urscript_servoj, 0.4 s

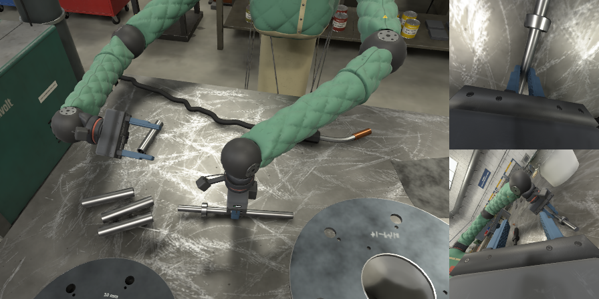R joints 63 36 -48 60 142 -78 -43, 990 -252 198, 0 100 -7, 80 -4 -60, 63. L joints 85 7 -93 48 -90 82 -39, 1021 -41 21, 0 -4 -100, -99 -16 0, 17. Torso joints 691. Camera 1495 47 773, -66 -16 -73, -22 97 -1
servoj([1.1079, 0.6305, -0.8367, 1.0487, 2.4835, -1.3541, -0.7444]) # right
rq_move(109) # right
servoj([1.4844, 0.1246, -1.6161, 0.8463, -1.5740, 1.4290, -0.6858]) # left
rq_move(215) # left
set_torso([0.691])

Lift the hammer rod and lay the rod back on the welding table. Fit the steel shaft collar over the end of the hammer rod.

servoj([1.1084, 0.6294, -0.8368, 1.0464, 2.4833, -1.3550, -0.7451]) # right
servoj([1.4835, 0.1224, -1.6170, 0.8413, -1.5743, 1.4299, -0.6880]) # left
rq_move(127) # left
